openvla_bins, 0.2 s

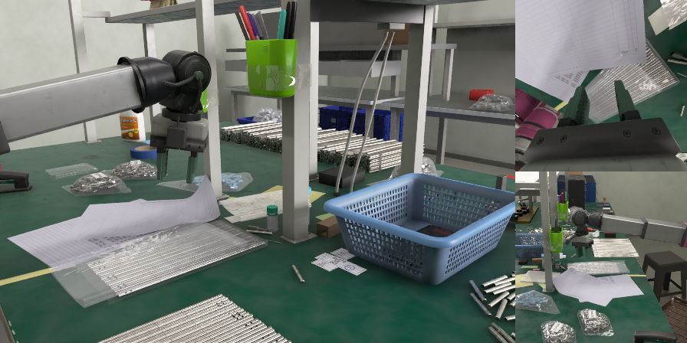R -149 3 835, -13 96 26, 99 12 5, 42. Camera 338, -2 -96 -26

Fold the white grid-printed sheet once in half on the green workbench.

126 125 152 127 115 131 113
